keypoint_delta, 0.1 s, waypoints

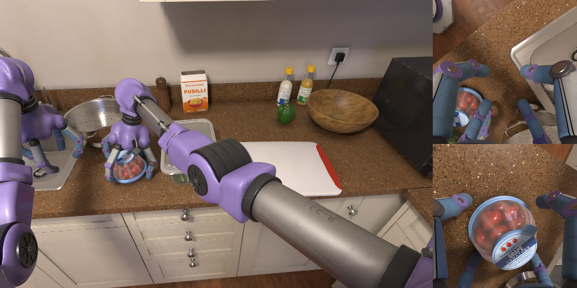R -312 588 578, -27 96 -11, -90 -21 38, 148, tips 0 -86 179, 82 0 179, 0 82 179, -82 0 179. L -493 497 524, -2 100 5, -96 -1 -27, 80, tips 0 50 179, 49 0 179, 0 -50 179, -50 0 179. Camera 625, 0 65 76, 100 0 0

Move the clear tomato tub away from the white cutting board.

R500499500496499502504501499t500504500i500500500m500501500r501500500 L501500500502499502493501499i500500500m500500500r500500500
